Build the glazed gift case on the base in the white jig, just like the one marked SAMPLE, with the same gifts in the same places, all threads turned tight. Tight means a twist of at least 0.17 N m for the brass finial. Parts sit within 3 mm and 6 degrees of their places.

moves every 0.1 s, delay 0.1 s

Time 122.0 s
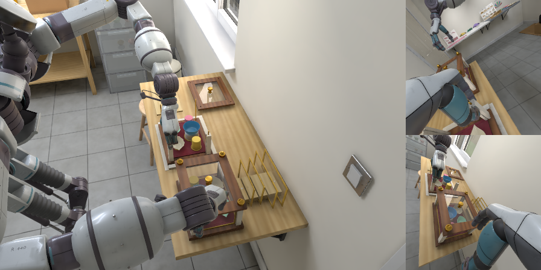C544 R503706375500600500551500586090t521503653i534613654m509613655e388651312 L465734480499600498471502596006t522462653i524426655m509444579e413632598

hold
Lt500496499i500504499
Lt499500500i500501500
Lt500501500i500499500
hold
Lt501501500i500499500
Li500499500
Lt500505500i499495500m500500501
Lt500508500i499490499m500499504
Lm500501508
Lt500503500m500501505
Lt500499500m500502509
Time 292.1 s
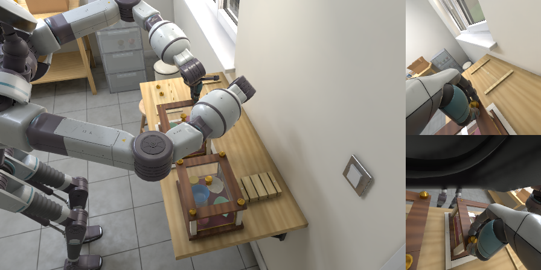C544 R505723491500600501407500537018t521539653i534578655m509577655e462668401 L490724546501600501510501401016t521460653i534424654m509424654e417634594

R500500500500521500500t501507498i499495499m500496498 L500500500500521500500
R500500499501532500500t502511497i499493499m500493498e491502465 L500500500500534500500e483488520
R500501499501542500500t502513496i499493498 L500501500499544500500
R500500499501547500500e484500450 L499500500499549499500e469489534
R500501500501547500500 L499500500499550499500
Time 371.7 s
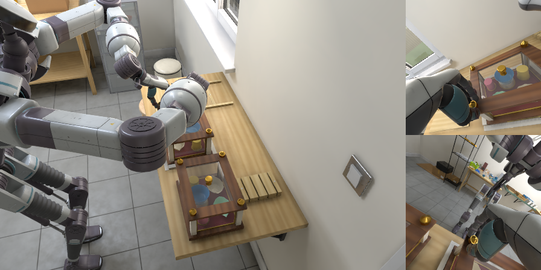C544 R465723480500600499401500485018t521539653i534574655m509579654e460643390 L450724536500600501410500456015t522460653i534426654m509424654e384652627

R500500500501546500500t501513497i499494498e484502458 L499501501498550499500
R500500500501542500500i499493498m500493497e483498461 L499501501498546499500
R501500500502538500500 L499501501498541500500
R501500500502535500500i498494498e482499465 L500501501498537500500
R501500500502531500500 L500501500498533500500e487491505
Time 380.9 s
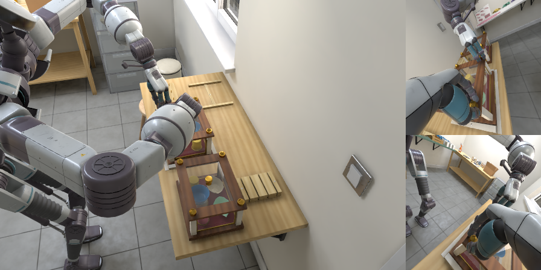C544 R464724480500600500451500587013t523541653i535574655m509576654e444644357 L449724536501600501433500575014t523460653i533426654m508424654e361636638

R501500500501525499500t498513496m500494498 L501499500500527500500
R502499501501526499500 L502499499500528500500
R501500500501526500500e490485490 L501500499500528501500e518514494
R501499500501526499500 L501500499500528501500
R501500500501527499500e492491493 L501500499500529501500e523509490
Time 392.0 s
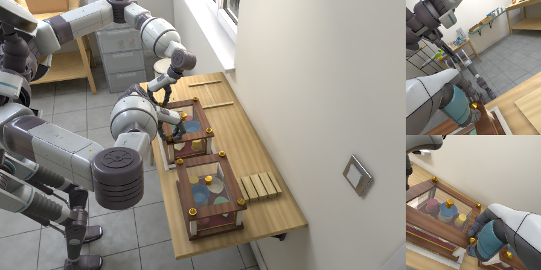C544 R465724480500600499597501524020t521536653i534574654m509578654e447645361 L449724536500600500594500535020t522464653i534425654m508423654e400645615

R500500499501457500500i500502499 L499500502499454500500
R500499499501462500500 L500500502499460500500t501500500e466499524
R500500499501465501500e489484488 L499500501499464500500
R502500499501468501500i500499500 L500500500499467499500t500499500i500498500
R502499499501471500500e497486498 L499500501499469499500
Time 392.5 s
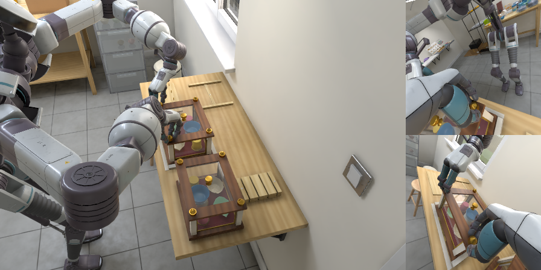C544 R464724480500600498555501584022t520536653i534577653m509579654e437640348 L449723536500600501541499591024t522465653i533423654m508421654e383645628

R501500499501472500500 L499501501499471499500
R501500499501473500500 L500500501499472499500e474492513
R501500500500473501500i500499500e506499507 L499501501499472499500
R501500500500473501500 L500500500500471499500
R501500500500472500500i499499500e509509510 L500499500500471500500i500499500m501499500
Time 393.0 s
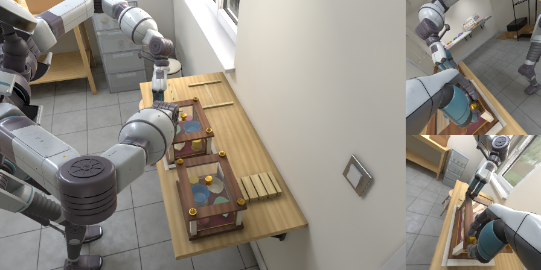C544 R465724480501600500507500600022t520536653i535577654m509579654e437636349 L449723536500600500487500599023t522464653i533421654m508421654e369641635

R500501499500473500500 L499500500500472500500
R501500500499474500500i499498500 L499500500500473499500
R500501500499474501500 L499501500500473499500
R500501500499474501500i500497500e513508517 L499500500500474499500
R501501500499474500500 L500500500500473499500
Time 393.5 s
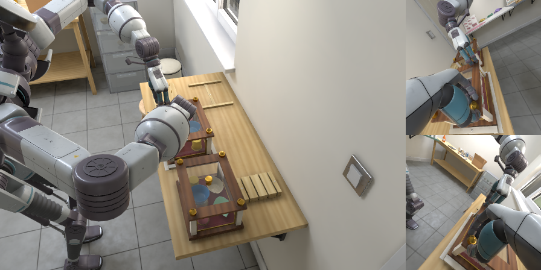C544 R465723480501600501459500591022t520536653i534577654m509579654e443642355 L449723536499600500439500580024t522464653i533420654m509420654e362634637

R501500500499473500500e514504521 L500500500501473499500
R500500500499473500500 L500500500501473499500
R501501500499472500500i500497499e515502526 L500500500501471500500
R501501500499468500500 L501500500501467499500
R501501501499465500500e517502533 L501500499501463499500
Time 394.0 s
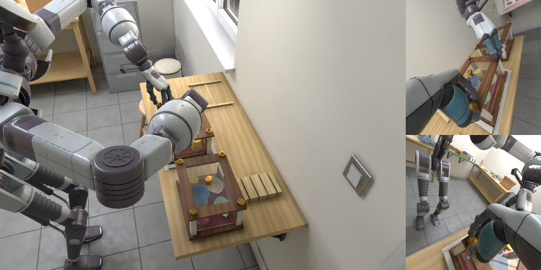C544 R465723480501600501421500561022t520536653i534577654m509579654e450645366 L449723536499600500408500540024t522464653i533420654m509420654e362637638

R501501501499461500500i499498499e518499539 L501501500501459499500
R501500501499456500500 L501500500501454499500
R501500501498453500500e516497544 L501500499501451500500e553504472
R501501500498453499500 L501501499502450500500
R501500500498458499500e510494535 L502500499503457500500e550504469
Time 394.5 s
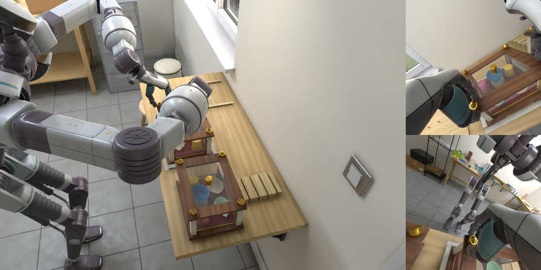C544 R465723480499600502400499491021t520536653i534576654m509579654e458645385 L449723536500600497407499462024t522464653i533420654m509420654e379641630

R500502501498468500500i500499499 L500502499503468501500
R500501501499480499500 L500501500503480500500
R500501501499491499500 L500501500502492500500
hold
Ri500500501
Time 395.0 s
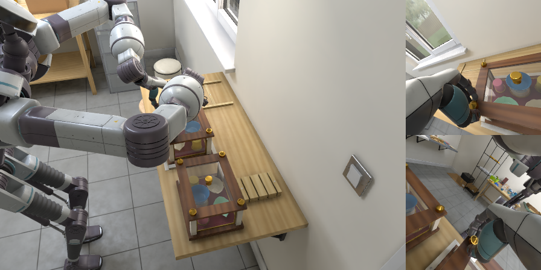C544 R465724480499600501416500445021t520536653i534575653m509580654e461644395 L450724536501600499437500422024t522464653i533420654m509420654e394644620

R500500500t501499500i500503501 Li500499500
Rt501502500i500504501m500497500 Lt499497500i500503500m500504500
R500500500500501500500t501504501i500504501m500496501 Lt499495500i500504500m500505500
R500500500500502500500m500501501 L500500500500501500500
R500500500500503500500t500504501m500501500 L500500500500502500500t500501500i500504500m499500500
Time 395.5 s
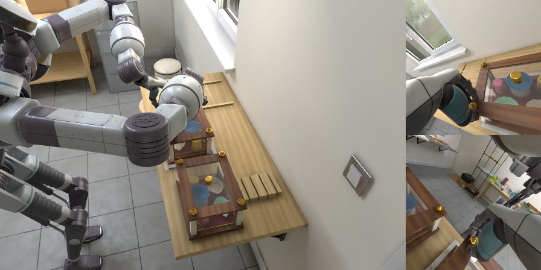C544 R465724480500600501416500446020t521538653i534580654m509578655e461644395 L450724536501600500437501422019t521462653i533423654m509423655e394644620

R500501500500503500500t500501500i500499500m500498499e500498500 L500500500500503500500i500504500
R500501500500504500500t501506498i499497499m500494498e499496497 L500500500500504500500i500504500
R500500500500509500500t501510497i499495499m500493498 L499500500500510500500i500502500
R500500500500517500500t501507498i499497499 L499500500500517500500t501495499i500501499m500502499e484493512
R500500499500528500500t500504499 L499501500500528500500t501491498i499503499m500504499
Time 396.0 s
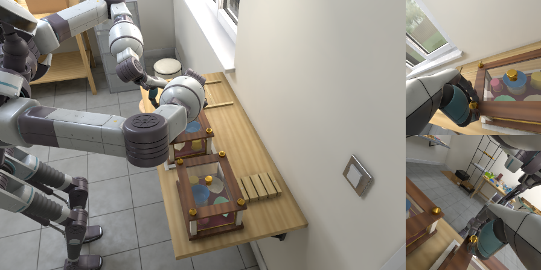C544 R465724480500600500410500456016t522541653i533577654m510578655e461644394 L450724536501600500428501431019t521463653i534426655m508422654e392644621

R500500499501539500500t500506498m499494498e491504469 L499500500499541500500t501487497i499505498m500506498e456494527
R500500499501544500500t500507498i500498500m499493498 L499500500499548500500t501488497i499506498m500506498
R500500500501545500500t500509498e485501459 L499499501499549500500t500488497i499506498e447496528
R500500500501543500500t500511497i500496499m500492497 L499499501498546499500
R500500499502539500500t501512497m500492497e483499462 L499499501498541499500e462493515
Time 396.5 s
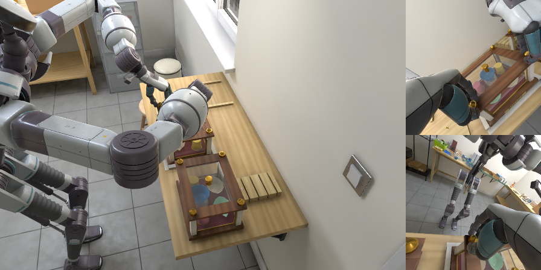C544 R465724480501600499404501528015t521541653i533576654m509577655e456646379 L449724536500600502400500501015t522460653i534426654m509424654e373640634

R500500499502535500500i499496498 L499500501498538500500
R500499499502531500500 L500500501498533500500
R500500500502527500500e485497475 L500500501498528500500e494487502
R500500500501525500500 L500500501499526500500e501480497
R500499500501524500500 L501499501499526500500
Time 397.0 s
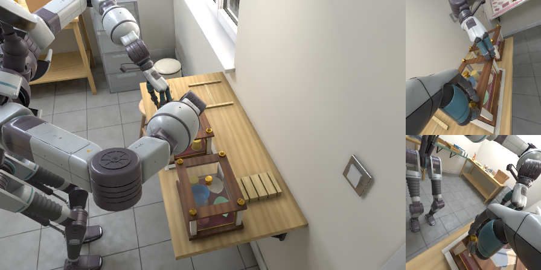C544 R465724480500600500436500577014t522542653i534577654m509576654e448644363 L449724536501600501420500559014t522460653i534427654m509423654e361635638

R500499500501523500500 L501499501499525501500
R500500500501523500500e488493483 L501500500500524501500e504514501
R500500501501523500500 L501500500500524500500e502530504
R500499501501523499500 L501499500499525500500e505535502
R500499500501524499500 L501499500499526501500
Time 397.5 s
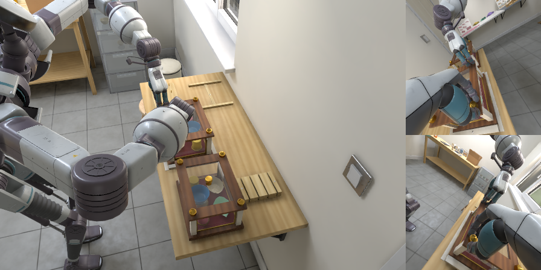C544 R464724480500600500475500597014t522542653i534577653m509575654e442640354 L449724536501600501455500589014t522460653i533427654m508424654e363637638

R500500500501525500500e491485491 L501500500500527501500
R500500501501526500500 L501500499500528501500
R500500501501526500500 L501500499500528501500
R500500501500526500500 L501500500500528501500
R500500501500526500500e495532488 L501500499500529501500e526505487
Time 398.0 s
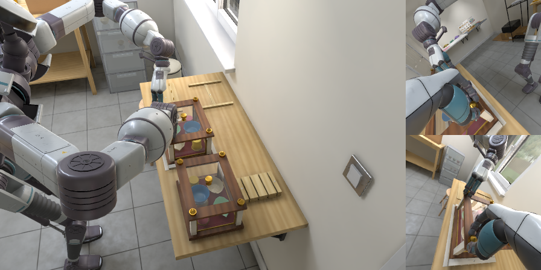C544 R464724480500600500522500598014t522541653i533576653m509575654e437633350 L449724536501600500504500600015t522461653i533427654m509424654e370647635

R501500501500527499500 L501500499500529500500t499487496i499504499
R501500499500531499500t501513496m500497499 L501500498501531500500
R501500500500534499500 L501500499501535501500e534501479
R501500501500536499500 L501500499501538501500
R502500501500539499500 L501500498502542501500e538499473
